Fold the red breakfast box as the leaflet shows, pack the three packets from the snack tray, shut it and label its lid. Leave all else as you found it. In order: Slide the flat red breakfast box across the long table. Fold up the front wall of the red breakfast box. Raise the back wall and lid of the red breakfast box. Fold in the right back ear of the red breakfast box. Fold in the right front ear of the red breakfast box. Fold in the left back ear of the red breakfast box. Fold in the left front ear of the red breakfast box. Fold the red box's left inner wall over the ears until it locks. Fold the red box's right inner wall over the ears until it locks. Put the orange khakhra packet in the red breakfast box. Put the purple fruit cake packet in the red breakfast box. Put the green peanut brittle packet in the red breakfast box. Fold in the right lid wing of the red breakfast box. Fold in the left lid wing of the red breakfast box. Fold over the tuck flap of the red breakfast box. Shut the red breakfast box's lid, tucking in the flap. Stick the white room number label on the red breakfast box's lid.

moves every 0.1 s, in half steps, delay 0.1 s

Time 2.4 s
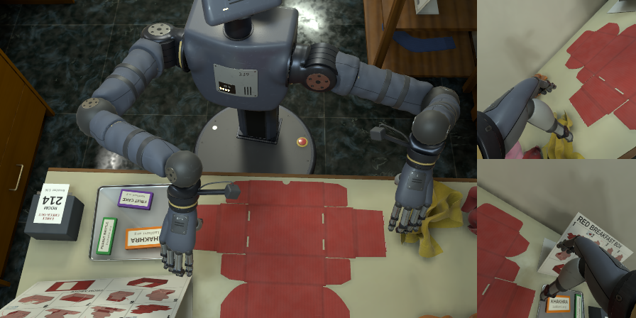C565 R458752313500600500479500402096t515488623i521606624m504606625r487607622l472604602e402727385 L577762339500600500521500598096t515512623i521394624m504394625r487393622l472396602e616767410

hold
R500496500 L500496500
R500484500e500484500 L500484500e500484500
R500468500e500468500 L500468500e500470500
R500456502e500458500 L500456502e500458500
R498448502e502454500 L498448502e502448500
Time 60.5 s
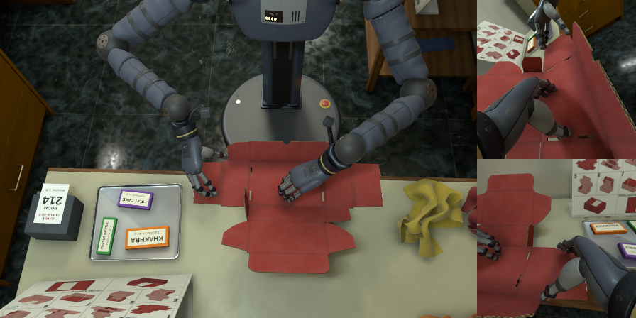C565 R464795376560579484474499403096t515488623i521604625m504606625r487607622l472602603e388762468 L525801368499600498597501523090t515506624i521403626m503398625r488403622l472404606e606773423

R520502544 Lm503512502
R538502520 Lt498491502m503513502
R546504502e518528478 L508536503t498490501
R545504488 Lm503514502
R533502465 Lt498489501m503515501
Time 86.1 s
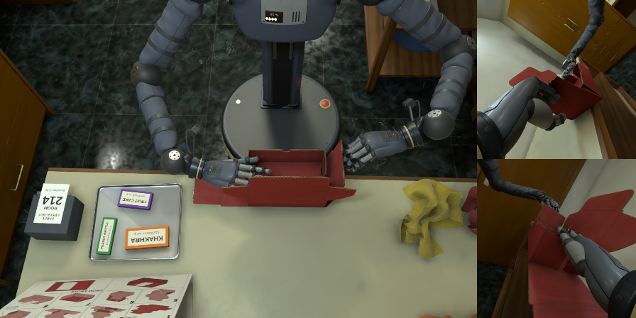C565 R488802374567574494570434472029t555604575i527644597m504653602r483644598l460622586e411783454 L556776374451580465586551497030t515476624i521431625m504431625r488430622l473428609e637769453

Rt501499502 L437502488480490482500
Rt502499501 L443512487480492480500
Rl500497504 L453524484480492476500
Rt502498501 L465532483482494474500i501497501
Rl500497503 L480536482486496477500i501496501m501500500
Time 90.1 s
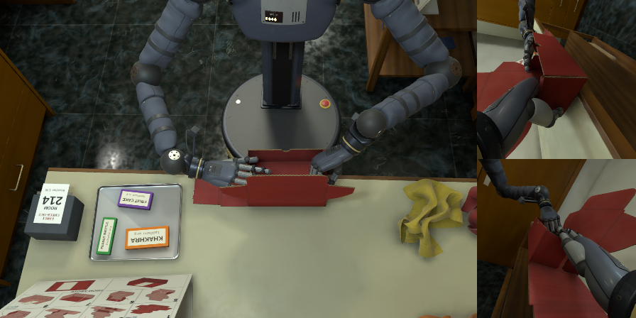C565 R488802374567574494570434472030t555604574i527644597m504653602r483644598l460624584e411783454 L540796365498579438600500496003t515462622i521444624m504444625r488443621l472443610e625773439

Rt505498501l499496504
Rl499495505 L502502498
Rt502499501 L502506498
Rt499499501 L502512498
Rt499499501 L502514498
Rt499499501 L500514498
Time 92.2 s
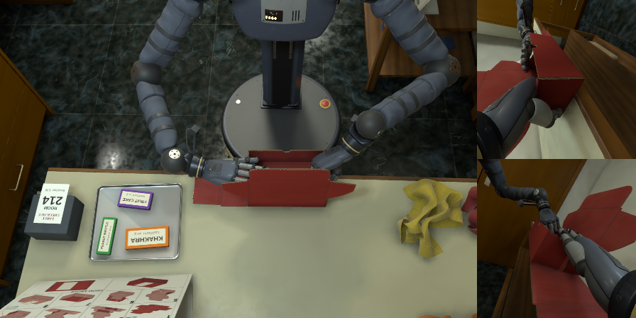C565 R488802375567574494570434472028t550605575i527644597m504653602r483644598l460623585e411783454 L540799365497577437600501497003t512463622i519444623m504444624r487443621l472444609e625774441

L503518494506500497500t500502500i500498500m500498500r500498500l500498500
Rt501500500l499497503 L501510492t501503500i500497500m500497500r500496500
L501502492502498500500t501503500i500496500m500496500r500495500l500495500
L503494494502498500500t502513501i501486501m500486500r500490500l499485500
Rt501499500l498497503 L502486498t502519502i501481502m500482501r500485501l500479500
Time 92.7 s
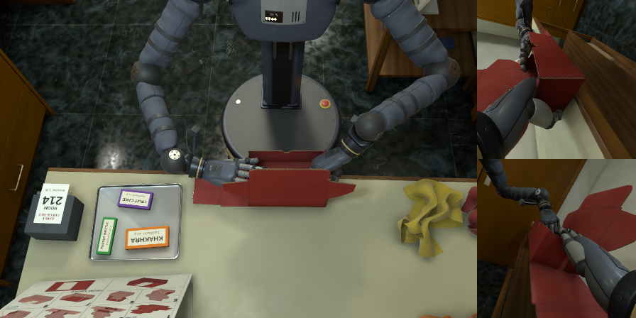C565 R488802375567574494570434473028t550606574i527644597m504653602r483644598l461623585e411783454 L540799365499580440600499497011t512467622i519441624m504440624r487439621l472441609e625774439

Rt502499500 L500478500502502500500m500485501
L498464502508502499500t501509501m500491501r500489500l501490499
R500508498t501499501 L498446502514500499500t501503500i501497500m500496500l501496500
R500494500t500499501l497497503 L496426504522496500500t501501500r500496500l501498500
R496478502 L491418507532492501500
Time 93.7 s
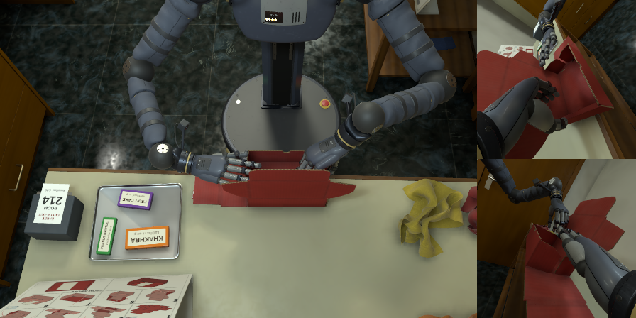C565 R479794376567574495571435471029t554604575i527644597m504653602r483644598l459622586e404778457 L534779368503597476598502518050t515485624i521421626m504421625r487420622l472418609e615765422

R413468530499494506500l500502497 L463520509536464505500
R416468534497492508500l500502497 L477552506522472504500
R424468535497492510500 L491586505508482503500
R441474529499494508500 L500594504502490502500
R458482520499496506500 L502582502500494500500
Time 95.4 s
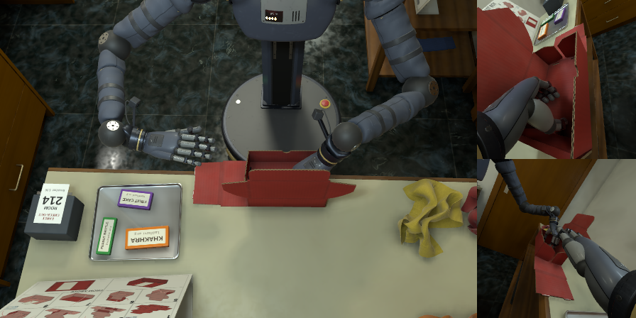C565 R450782388560580497578441478030t556604575i527644597m504653602r483644598l461621588e390765468 L525800371499600501588500547048t515486624i521423625m504422625r487420622l472418609e608775426

hold
hold
Lt501501500i500493500m500496501
Rt507496502i499496504m500499501 Lm501495501
Rt521473516i497487513m500490509r500496504
Rt517444535i496478519m500479517r502487512l502499501 Li500493501
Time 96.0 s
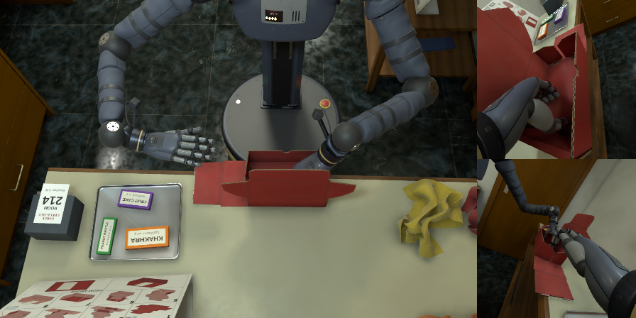C565 R450783388560580497578441478030t560601576i526642599m504652603r483644598l461621588e390765467 L526800372500600501588500547048t515485624i521422625m504421625r487420622l472418609e608775426

Rt489418545i496472521m500464520r503479516l506492508 Lt501502501m500495502
Rt443409534m500468513r504474517l509486512
Rt447438517i498486508m500475507l508490508 Li500492501
Rt461465501i499491504r502484507l505493505 Lt501503500
Rt486487497r501490503l502497502
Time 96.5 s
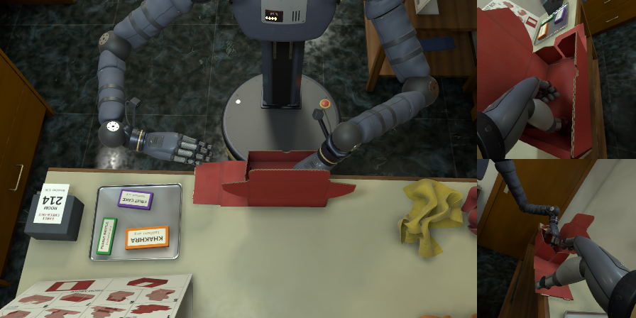C565 R450783388560580497578441478096t525496626i522611622m504609625r487615619l471607601e390765467 L526800372500600501588500547048t515484625i521422626m504421625r487420622l472418609e608775426

Rt493501500i500495502m500496500r500491502l501497502 Li499492500
R502520496502502504500t496512501i500489502m500489500r500487501l501493504
R506542497501504506500i500488501m500488500r500487500l501490505e497500508 Lt502504500i499491500
R509564495498504498500t499510500i500488500m500488500r500489500l500490504
R513580491493502485500t500508499i500491499m500488500r500489500l500489503
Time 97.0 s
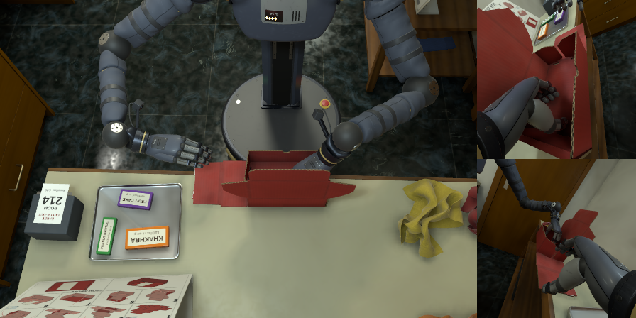C565 R451788388558581496579443477079t515501625i521594626m504596625r487596622l472595607e390766468 L526800372499600501588500547049t515485624i521421625m504421625r487420622l472418609e608775426

R530568485492502481500t500509500i500490500m500488500r500488500l500490502
R548540478493500487500t500510500i500490500m500489500r500488500l500493501 Lt502504501i500491500m500494502
R550502479496496496500i500496500m500499500r500494500l500497500
R540470482498494500500t501517498i500493499m500499499
R529444487496492504500t502528494i499488498m500496498
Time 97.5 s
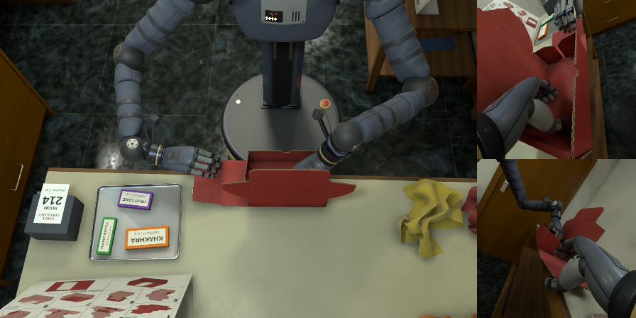C565 R461797384567574493572433481054t515513625i521582625m504583625r487581622l472583609e398776466 L525800371499600501588500547051t515485624i521416625m504422625r487420622l472418609e608775426

R525428490495488506500t502527494i499487499m500494499e493474469 Lt501499500i500499500m500497501
R531424491495486506500t499489501i500503501m500498501r500499500l500499500e496472461 Lt501494499i500503500m500500501
R541428492495484506500t498477503e504478458 Lt501490499i500505500m500502500
R551436491495486506500t498473503m500501501e512482455
R559444489495490506500t499484500 Li500505500m500501500
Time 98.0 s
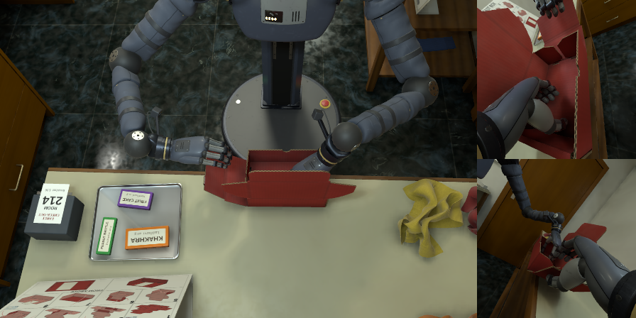C565 R470778383563577497577437494049t515514624i521578626m504580625r487580622l472582609e398771457 L525800371500600501588500547051t515486624i521417625m504422625r487420622l472418609e608775426

R567454490497494506500 Lt501491499
R571462490500498504500t500499500
R577474491502500504500t500504500 Lt501492499i500504500
R581488491502500504500t500507501 L504532502t501494500
R573502493500500504500t500509501 Lt500497501m500499501
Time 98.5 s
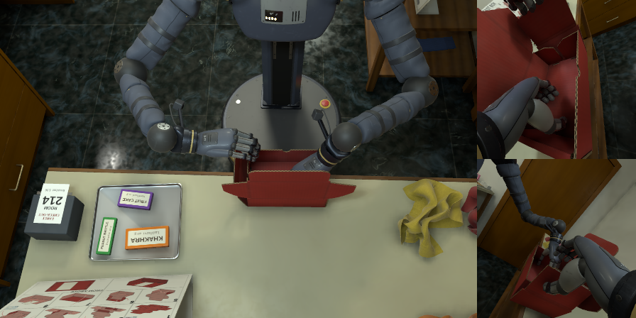C565 R489768381559581498581441498061t515504624i521579626m504580625r487580622l472582609e404768445 L525800371499600501588500547048t515483623i521417625m504423624r487420622l472418609e608775426

R557514493500500504500t499509500e520502478 Lt500499501i500502501
R511512493500502502500t499509500 Lt500500501
R463504491498502500500t499510499 Lt500501500
R427498487496504500500t499509499
R407496485494504499500t499506499 Lt500502500
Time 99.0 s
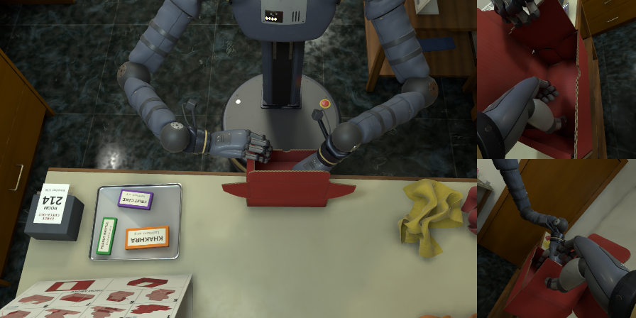C565 R492769380557582497582443497050t515514624i521579626m504580625r487580622l472582609e407768441 L525800371499600501588500548047t515483624i521418625m504423625r487420622l472418609e608775426

R399494487494504499500
R396498490496504502500t500502500e463480535
R398504495496502504500t501498501e462478537 Li500501500
R398508499496502504500t501497501e466480537
R402520499494506503500e470488541 Lm500498501
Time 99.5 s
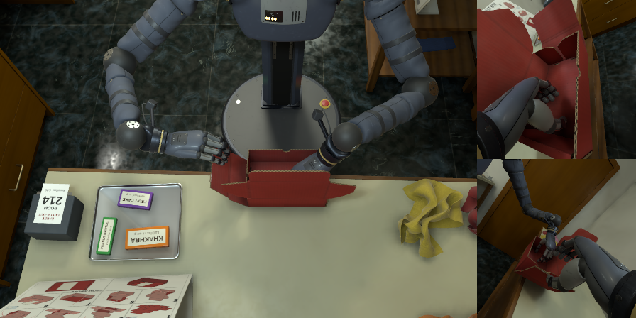C565 R465768379556582490583444498047t515517624i521579626m504580625r487580622l472582609e397764451 L525800371499600501588500548048t515483624i520418625m504423625r487420622l472418609e608776426

R410532500492506503500t500498500e474492544
R428534501492506503500
R448528499494504503500
R470518497
hold
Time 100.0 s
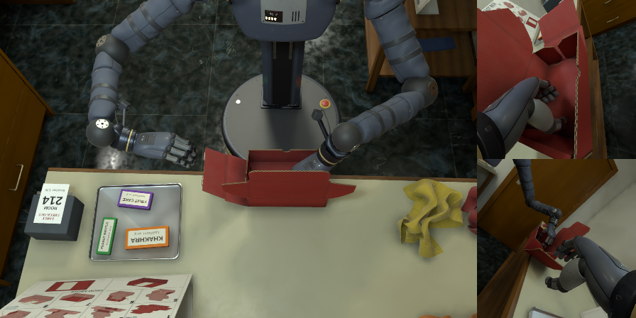C565 R444774380553583481584445498050t515514625i521579626m504580625r487580622l472582609e390762461 L525800371499600501588500548048t515483624i520418625m504423625r487420622l472418609e608775426

R501504494500502500500 Lt500502501
hold
hold
R504528496500500496500t500503500i500497500m500497500r500497500l500497500
R512554497501500494500t500510500i500495500m500490500r500490500l500489500
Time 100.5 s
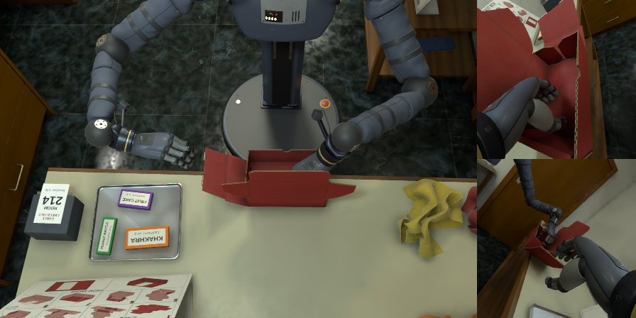C565 R444775379553582480584445498050t515514624i521579626m504580625r487580622l472582609e390762462 L525800371499600501588500548047t515483624i520418625m504423625r487420622l472418609e608775426

R535554493496504496500t500505500i500494500m500495500r500495500l500495500
R557538491490508499500t500504500i500494500m500495500r500495500l500495500
R571510490486508503500i500497500m500499500r500497500l500497500e505514509
R575486491488508505500t501509498i500496499m500497499
R577472489489508507500t502520495i500491498m500495499
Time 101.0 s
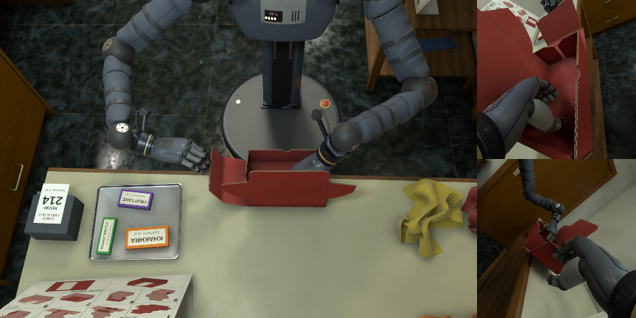C565 R456783378554579471582443498035t515521625i521571626m504571625r487571622l472573609e393768464 L525800371500600501588500548047t515483624i520418625m504423625r487420622l472418609e608775426

R578466487489508507500t502527492i500486496m500492498r500499500
R578468487487508511500t501518495i500490498
R578476487485510513500t498486504i500506502m500504502
R574488485483510514500t498479506m500507503
R568500482482510518500m500508503
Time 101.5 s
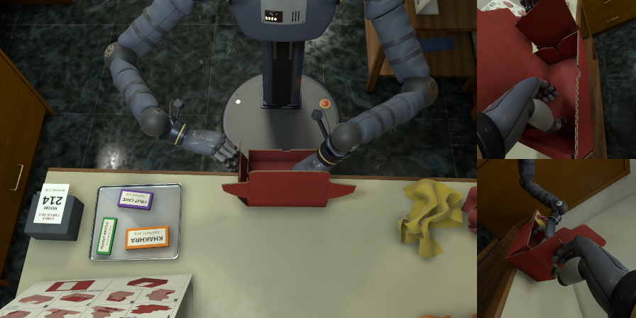C565 R477775375543579457587451497013t516537622i521564624m504566624r488570622l472572609e395768459 L525800371500600501588500548047t515483624i520418625m504423625r487420622l472418609e608775426

R560514479482510522500m500505501
R548524478482508526500i500502500m500501499e517496465
R534532479483506527500m500498499
R520538478486504525500i500504500
R512542479490502521500i501504501
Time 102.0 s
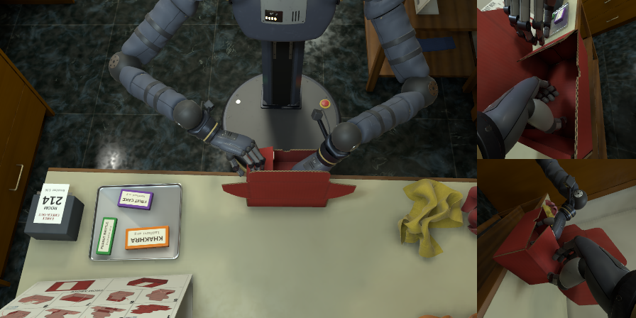C565 R489779370522578441596471497029t515524624i521567625m504570625r488570622l472572609e400767449 L525800371500600501588500548047t515483624i520418625m504423625r487420622l472418609e608775426

R506542482494502518500i501504501
R503538484499502516500
R501538486501502514500
R503536488501500516500i500499500
R503536492500500518500i500498500
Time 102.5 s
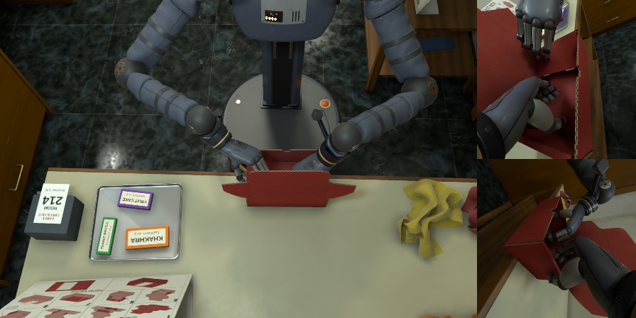C565 R490789367509578438599486497032t515524624i521573626m504569625r488570622l472572609e404769446 L525800371500600501588500548047t515483624i520418625m504423625r487420622l472418609e608775426

R503534492501500516500i500497500
R503532492501500512500i500496500
R501530494501500510500
R500526496501500508500t501501500i500496499
R500516496i500496499
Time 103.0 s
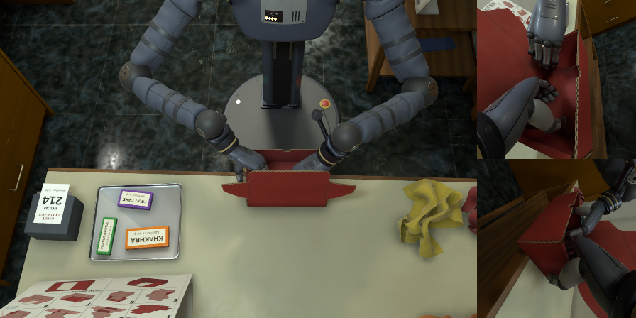C565 R491796366499578438600499497031t515523624i521571626m504569625r488570622l472572609e407771444 L525800371500600501588500548047t515483624i520418625m504423625r487420622l472418609e608775426

R500508496
Rt500501500
hold
Rt500500501i500499500m500496500r500495500l501495500
R498502496i501500500m500495500
R496502496i500501500m500495500r500494500l500495500
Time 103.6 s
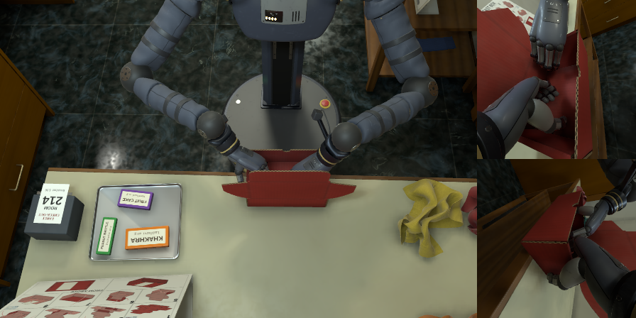C565 R491797366498578438600500497030t515523625i521569625m504569625r488569622l472571609e407771443 L525800371500600501588500548047t515483624i520418625m504423625r487420622l472418609e608775426

R496500496t500500499m500495500r500494500l500495500
R496500496t501510498i499495499m500498499r500497500l500497500
R494500495t502524493i499488497m500494497
R494500495t503534487i499482495m500491496
R496500496t502528489
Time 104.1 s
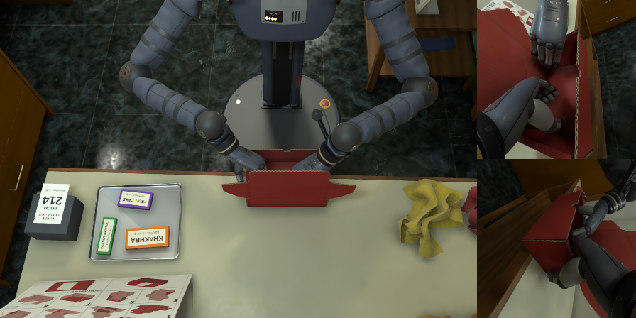C565 R490797366498579438600500497022t516529624i521568625m504565625r487562622l472564609e407771444 L525800371500600501588500548047t515483624i520418625m504423625r487420622l472418609e608775426

R498500496i500483495m500490496r500499500l500499500
R498498496r500498499
R498498498t502526490m501490497r500498500l500498500
R498496498t502528488i500485495m501491497
R500496498t502527487
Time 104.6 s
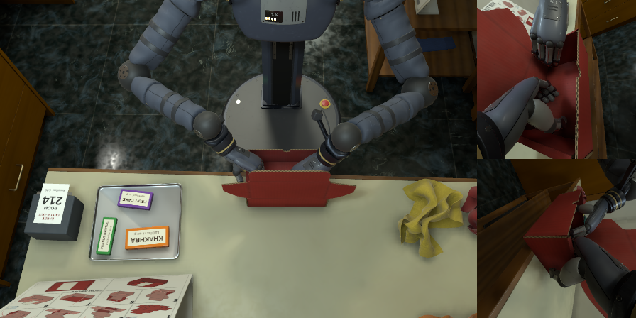C565 R488797366498579438600500497010t516536622i521561624m504561624r487561621l472563609e406770444 L525800371500600501588500547047t515483624i520418625m504423625r487420622l472418609e608775426

R502494498t502527487i499488496m500491497r500497500l500497500
R502494498
R502494498500500500500i499487495m500490496r500496500l500497500
Rt502527487i500486495m501489496r501494498l500498500
Rr501493497l500498500
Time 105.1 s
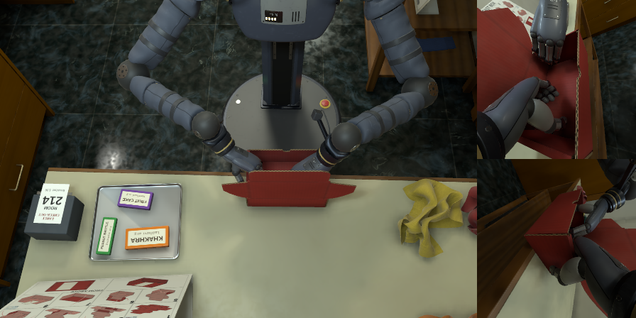C565 R487797366498579438600500497004t516539622i521558624m504558624r487558622l472559609e405770445 L525800371500600501588500547047t515483624i521418625m504424625r487420622l472418609e608775426

Rt502528487i499486495l500498500
Rt501529485 L508532503502500496500
Rr500495498l501497499
R502498498
R502502498
R500508498
R500514498
R500518498
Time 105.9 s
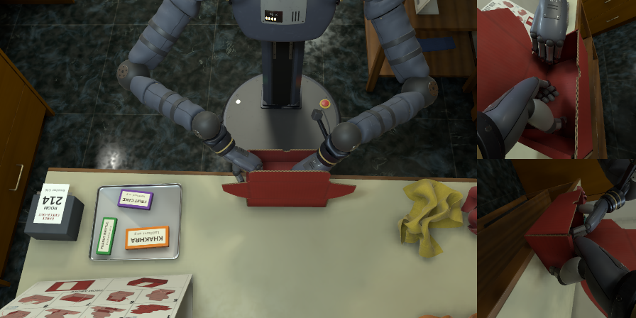C565 R488797366498578438600500497003t516538623i521557624m505557625r487557622l472557609e405770445 L525800371500600501588500548047t515483624i521418625m504423625r487420622l472418609e608775426

R500524498 L506532503
R500528498
R500534498
R500538496
R500542496t505531485m500492496
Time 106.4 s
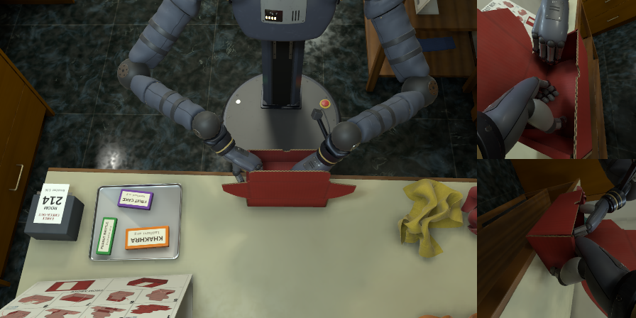C565 R488798366499577437600499497003t514538623i520556624m505557625r487557622l472557609e405771445 L525800372500600501588500548047t515482624i520417625m504423625r487420622l472418609e608775426

R500546496
hold
R498544496
hold
hold
R499530494 L504510500
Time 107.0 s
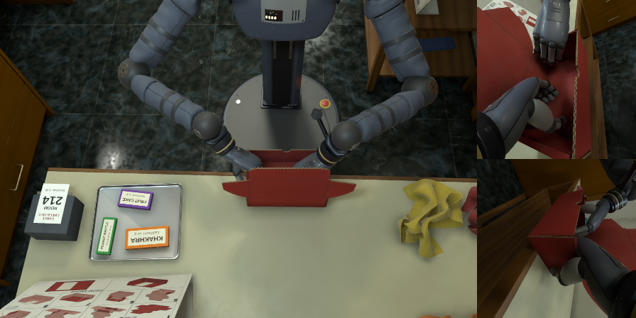C565 R488798366499577436600499497003t512538623i520556624m505557624r487557622l472557609e405771446 L525800372500600500588500548047t514482624i520417625m504422625r487420622l472418609e608775426

R497518492 L504484496
R496512478 L502450478i501502500
R494512461504498500500 L498420462502502500500t500501500i501503500
R492512453502496500500t506530485i500485493 L498410452504500502500
R492514451502496500500 L505412448506492505500
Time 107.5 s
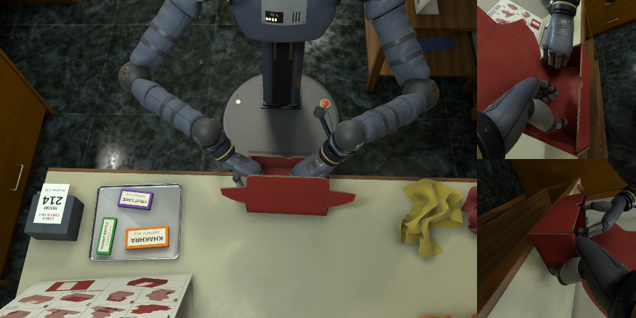C565 R487798361499578438600500498003t514539623i521558624m505557625r487557621l472556609e407770443 L526788367501600503588498547050t515485625i521420625m504421626r487420622l472418609e606771421

R494514453 L518436457513476509500
R496514459502498500500 L529460469521464514500
R496516476 L528478478519464514500
L520486484513474509500
Rt504529485m500491496l499499500 L509494491508486505500
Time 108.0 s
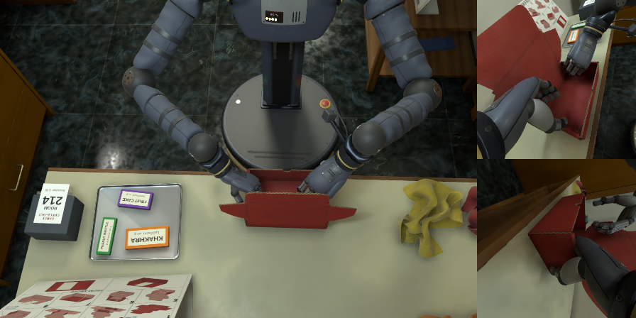C565 R487798351501578438600499501003t514539623i522558624m505557624r487557621l473556609e411768437 L531774358488598515574498567049t515485625i521421625m504421626r487420622l472418609e605764415

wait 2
R496516498502500502500
hold
L498504498
hold
Rt503529486i498484493l501500500 L498504498
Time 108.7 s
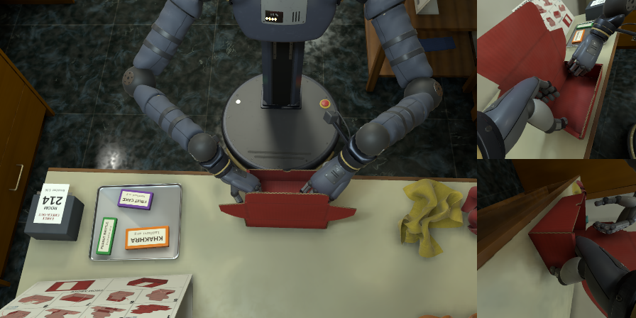C565 R487798351501578438600500501003t514539622i522558624m505557625r487557621l472556609e411768437 L531774358486598517571498570049t515485625i521421625m504421626r487420622l472418609e605763415

hold
hold
Rl500498499
R500502498500500500500
hold
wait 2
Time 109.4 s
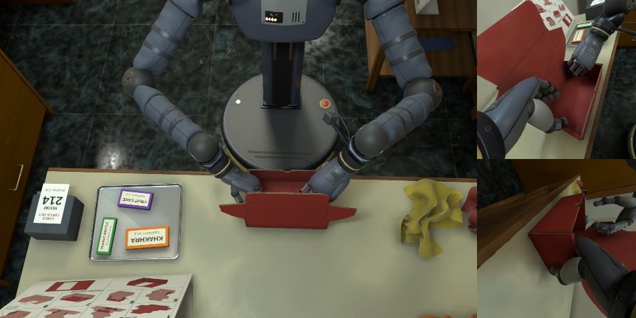C565 R487798351501578438600500501003t514539623i522558624m505557625r487557621l473556609e411768437 L531774357487598517571498570049t515485625i521421625m504421626r487420622l472418609e605764415

hold
Rt502521491i498488495m500493497r501497499l501500500 L520500500502488502500t500505500i500495500m500495500r500495500l500495500
Rt500506498i499497499m500498499r500499500l501500500 L542502500503474506500t500513500i500487500m500487500r500487500l501491499
Rt500499500i500501500m500501500r500501500l500501500 L564502500503460508500t500515500i500486500m500486500r500486500l501490498
Rt500498500i501502500m500502500r500502500l499502500 L576502501505452509500
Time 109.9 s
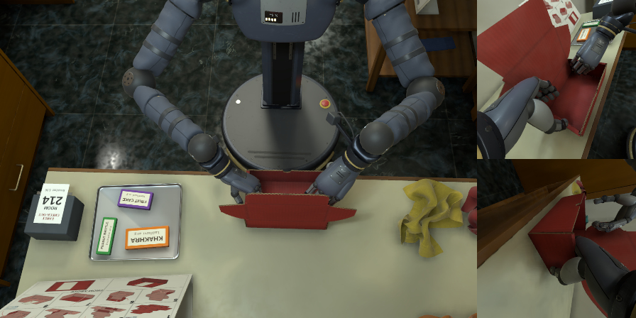C565 R487798351501578438600499501004t514539623i521558624m505558625r488557622l473557609e411768437 L535774357483597517565498576059t515490625i521416626m504416626r487415622l472413609e608765418

R498500502504504500500t500497500i501503500m500503500r500504500l500502500 L580502501505448509500l500496499
R500494502508510503500t500495500i501505500m500505500r500505500l500505500 L580504501505448509500
R502474504510510501500t501485501i500514501m500513500r500512500l500513501 L578502501505448511500l499498499
R504452504514506499500t501478501i499522501m499520500r500516500l499521501 L574502503505452511500
R500426504522504500500t501473501i499527501m499524501r500521500l499525500 L562502504503460506500
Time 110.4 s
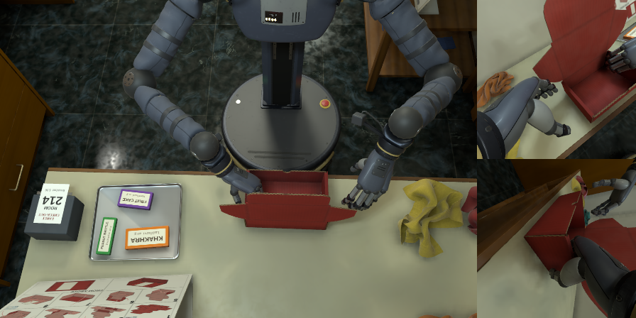C565 R487796352497581442600501495019t514531623i523565625m505565625r487564622l473563609e411767436 L556775357468594509522498598080t515501624i521406625m504406626r487406622l473406607e623767431

R495414508526508498500t500479500m499518500r500516501l500519499 L544502502502472504500
R476434518527524494500i499509500m500511500r500514500 L522502500502486502500
R459466530525540492500t500495500r500509499l501504499
R447484533523550490500m500502500l500503499
R447492535521552490500l500503499
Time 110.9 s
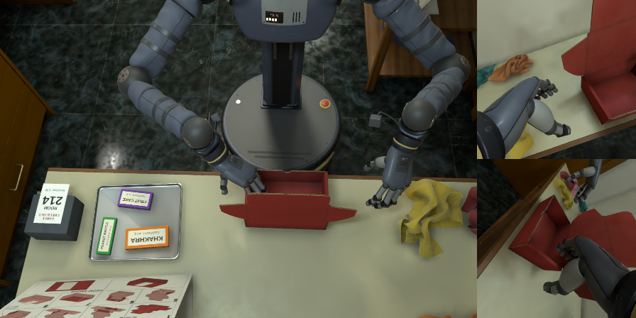C565 R482779357492592462597499477073t514503624i521592626m504590625r487589622l472590609e410758432 L566775357462593503500497600080t515501624i521406625m504406626r487406622l473408608e628767437

R447492533519552492500 L500500500
R447492531519552492500
R441494525521552490500
R435496512519550490500
R425502483515548489500
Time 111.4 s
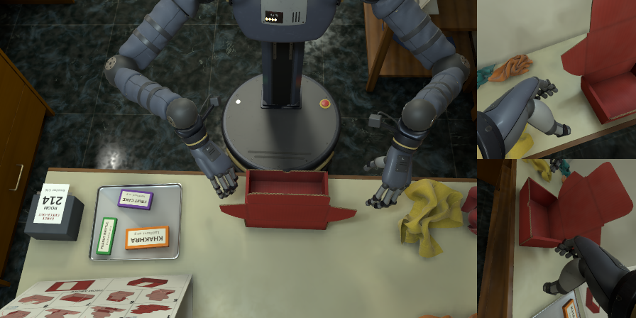C565 R467777366488598486575500434074t515502624i521592626m504591625r487592621l472593608e401757440 L566775357462593503500497600080t515501624i521406625m504406626r487406622l473408608e628767437

R418510456513544487500
R417512438509540487500
R420514430505536488500
R420512428503534488500
R420514430505532488500
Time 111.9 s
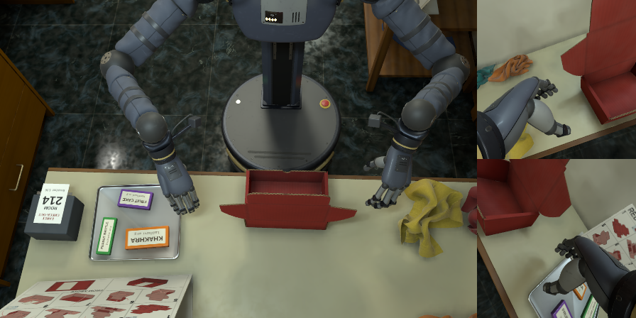C565 R445780355497600500543501410074t515502624i521592626m504591625r487592621l472593608e398756442 L566775357463593503500497600080t515501624i521406625m504406626r487406622l473408608e628767437

R422514429505532488500
R422514429503534488500
R426520433503532488500
R433528440503528490500
R459538462500518496500
